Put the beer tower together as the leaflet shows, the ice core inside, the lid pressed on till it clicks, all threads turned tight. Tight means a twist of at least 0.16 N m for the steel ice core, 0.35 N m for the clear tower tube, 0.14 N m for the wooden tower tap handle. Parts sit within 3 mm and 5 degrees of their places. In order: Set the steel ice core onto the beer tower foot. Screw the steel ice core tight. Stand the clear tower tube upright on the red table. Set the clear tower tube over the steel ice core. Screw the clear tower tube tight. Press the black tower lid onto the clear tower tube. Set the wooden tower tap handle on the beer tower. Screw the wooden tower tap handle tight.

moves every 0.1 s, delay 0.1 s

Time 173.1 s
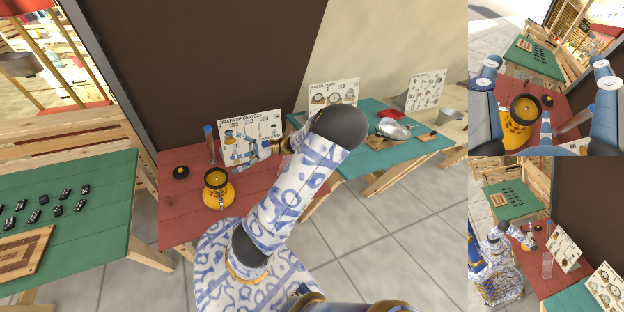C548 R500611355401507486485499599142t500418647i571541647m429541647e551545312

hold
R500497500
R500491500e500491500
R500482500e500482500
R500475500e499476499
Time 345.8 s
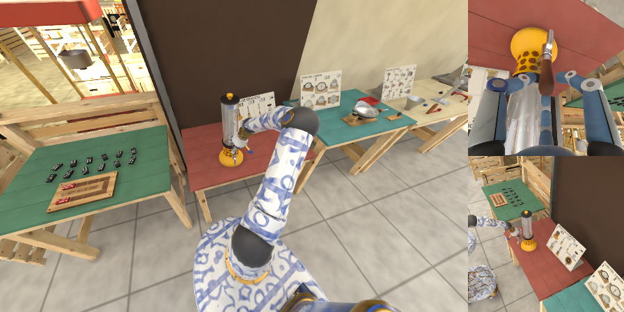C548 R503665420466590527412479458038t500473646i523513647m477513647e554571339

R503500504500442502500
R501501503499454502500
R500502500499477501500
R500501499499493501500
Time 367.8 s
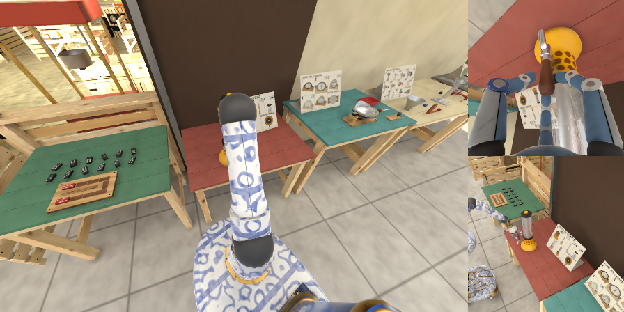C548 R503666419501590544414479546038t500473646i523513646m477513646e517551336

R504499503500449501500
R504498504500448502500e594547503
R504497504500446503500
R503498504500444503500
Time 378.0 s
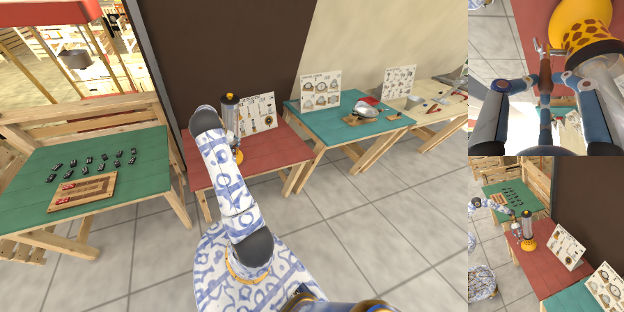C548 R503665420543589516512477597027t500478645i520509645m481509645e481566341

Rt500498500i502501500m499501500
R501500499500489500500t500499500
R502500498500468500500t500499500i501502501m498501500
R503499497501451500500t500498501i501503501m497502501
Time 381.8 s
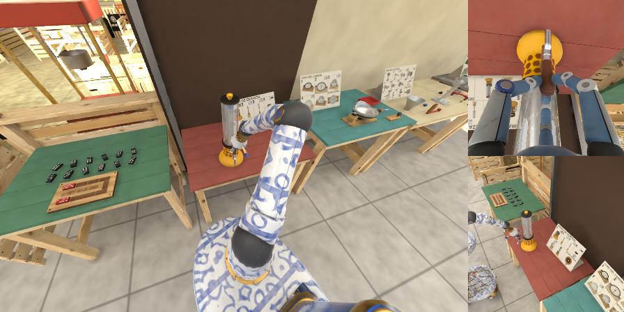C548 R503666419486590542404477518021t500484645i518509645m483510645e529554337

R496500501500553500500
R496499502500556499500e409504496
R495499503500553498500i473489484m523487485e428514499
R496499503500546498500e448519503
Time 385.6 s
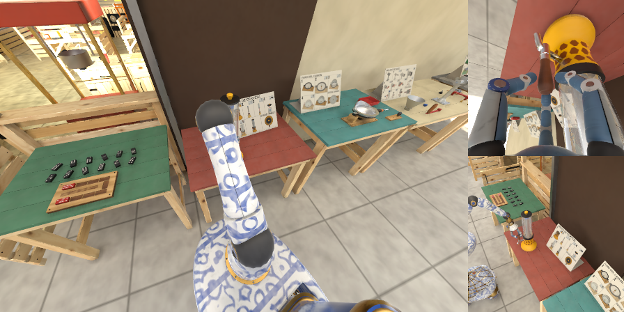C548 R503665420529589535462477590031t500477647i520512647m480512647e488556336

Rt500500499i498498500m502499500
Rt500502499i498499499m501499499
Rt500513495i485491493m514492494
Rt500523489i473485482m526485483
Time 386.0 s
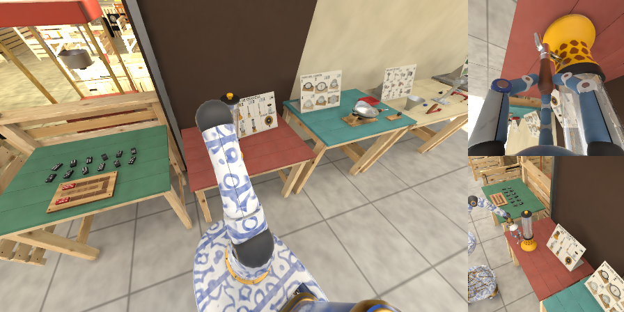C548 R503665420529589535462477590024t500479646i517510646m484509646e488556336

Rt500527485i468482476m531482477
R500499500500506500500
R499499500500513500500i470482477
R499499500500517500500m529482478
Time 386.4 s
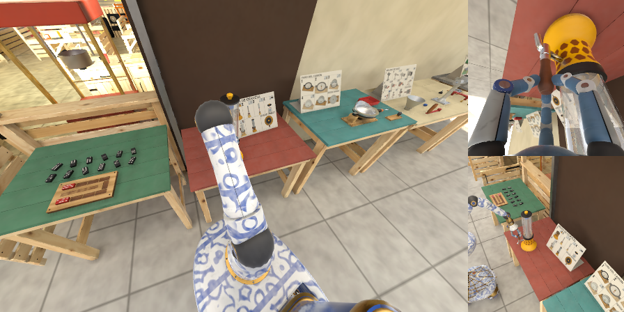C548 R503665420532589532469478592021t500481646i517509646m486510645e487557336

R498499500500518500500m527481478
R498500500500519500500
R497500500500519500500i467485477m525480479
R497500500500519500500
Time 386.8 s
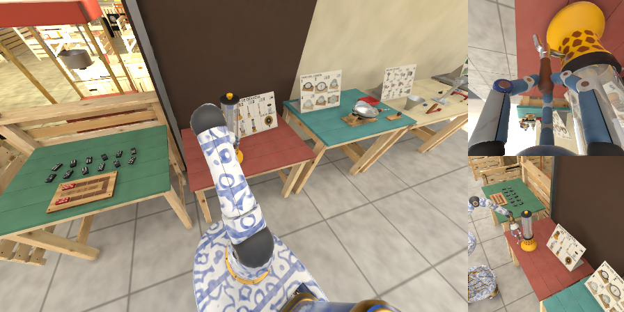C548 R503665420539589523494477597021t500480646i519506645m489511645e483562339

R496500500500518500500i465489478m522479480
R497500500500513500500m522477479
hold
Ri465492479m521474479
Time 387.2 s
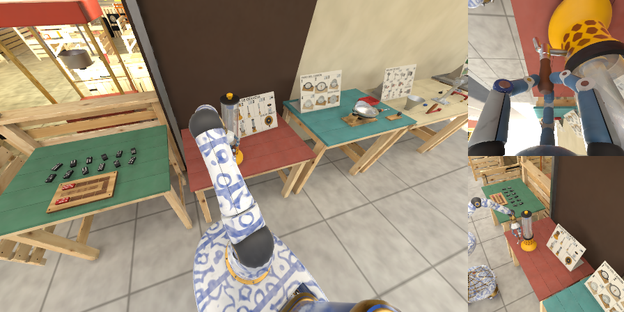C548 R503665420542589516511477597021t500480646i519504644m489513645e481565341

hold
Rt501523488i468493483m518476483
Rt500510496i487496495m509491495
Rt500499500i500500501m501500500
Rt500499500i501500500m499500500
Rt500498500i502501500m499500499
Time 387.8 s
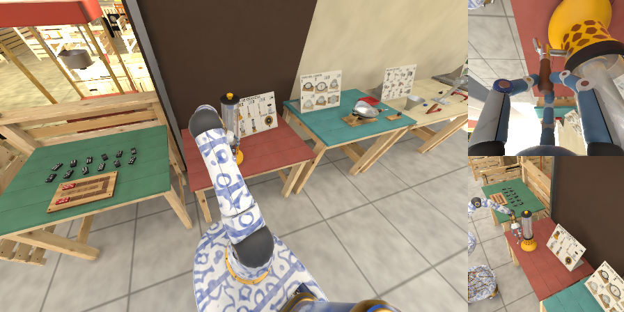C548 R503665420542589516511477597025t500479646i519505645m487515646e481565341

Rt500498500m500500499
Rt500496500i504503500m497501499
Rt500492500i507507501m489502500
Ri506508501m487503500
Ri504507501m490500501
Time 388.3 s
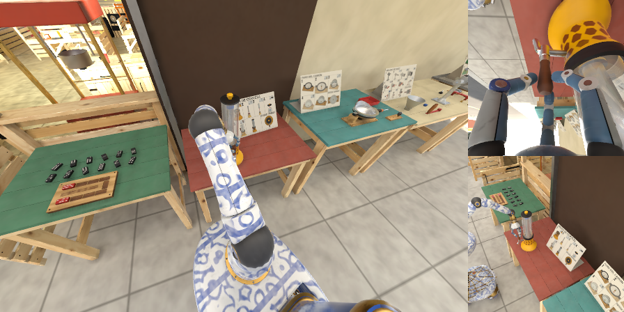C548 R502665420542589516511477597037t500472646i524509646m480516646e481565341

Rt500498500
hold
Ri500501500m500499500
hold
R500499500
R498495498
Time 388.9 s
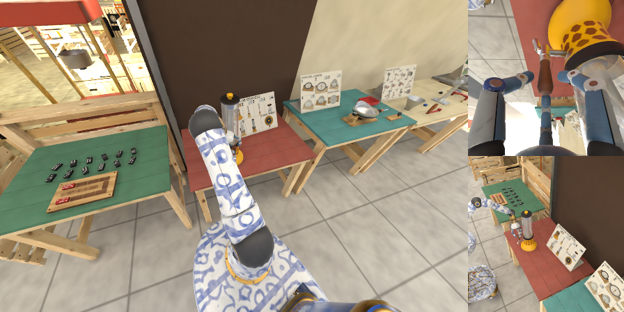C548 R503665420542589516511477597046t500469646i526515646m473516646e481565341

R496490496
R493483492500498499500
R490478487500495499500
R487476480501490499500
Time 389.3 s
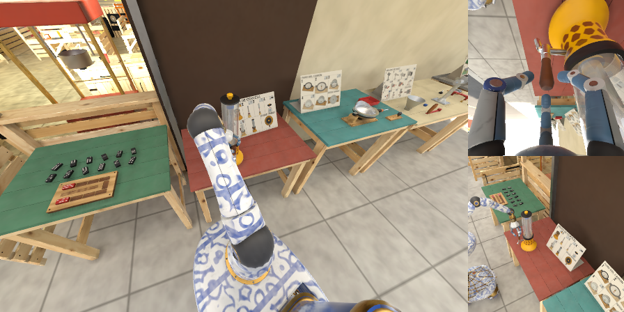C548 R500660417543589517509477597046t500469646i526515646m473516646e480560336

R487476475502486499500
R488476471502482498500
R489478468502480496500
R490482469503480495500
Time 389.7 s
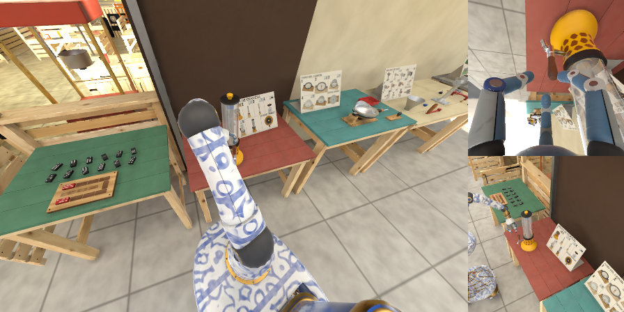C548 R495650407539587529487474596046t500469646i526515646m473516646e482547321

R491486472503482495500
R493489478502486496500
R495492484501490497500
R498496491500494498500
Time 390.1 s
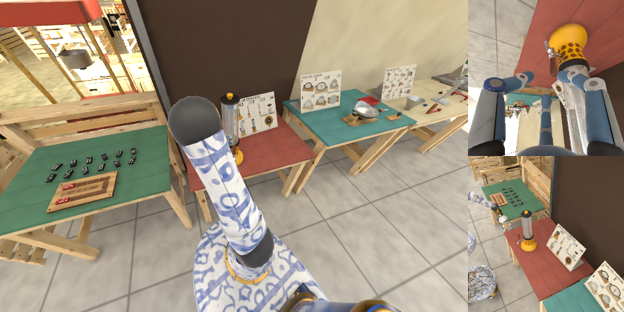C548 R491644397536584542463472588046t500469646i526515646m473516646e484540309

R499499497500498499500
hold
hold
hold
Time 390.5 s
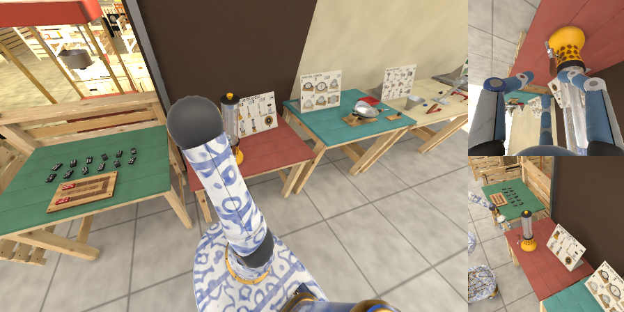C548 R491644396535583543459472587046t500469646i526515646m473516646e484539308

hold
hold
hold
hold
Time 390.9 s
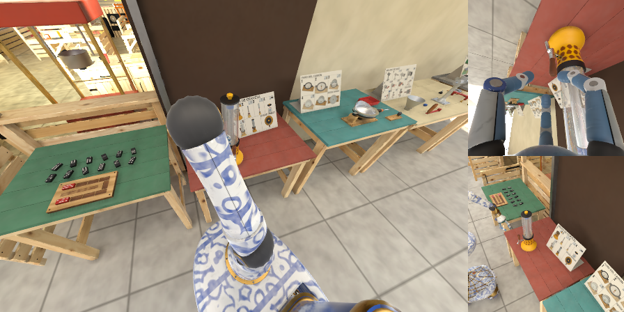C548 R491644396535583543460472587046t500469646i526515646m473516646e484539308

hold
hold
hold
hold
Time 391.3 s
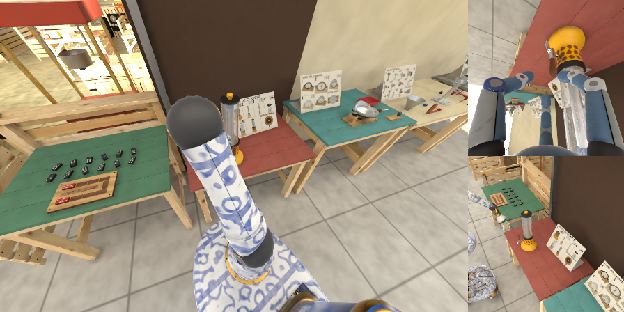C548 R491644396535583543460472587046t500469646i526515646m473516646e484539308

done
